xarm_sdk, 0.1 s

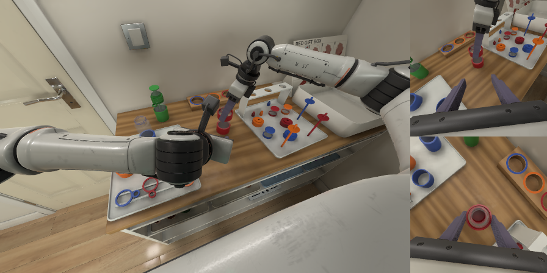R 545 -269 967, 21 18 -96, 65 -76 -1, 66. L 405 -152 1010, 59 -47 -66, -63 -78 0, 70. Base. Head -20 49. Camera 143 -27 1342, 62 -23 -75, -34 -94 0
right.set_servo_cartesian([544.5, -269.2, 967.2, -179.6, -16.0, 40.5])
right.set_gripper_position(435)
left.set_servo_cartesian([404.9, -152.2, 1010.2, -179.9, -48.8, -38.9])
left.set_gripper_position(467)
base.move(0.0, 0.0, 0.0)
head.move(-20.1, 48.7)

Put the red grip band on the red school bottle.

right.set_servo_cartesian([545.4, -269.5, 939.2, -180.0, -16.3, 40.6])
right.set_gripper_position(402)
left.set_servo_cartesian([405.0, -152.1, 1010.1, -180.0, -48.7, -39.0])
left.set_gripper_position(470)
base.move(0.0, 0.1, 0.0)
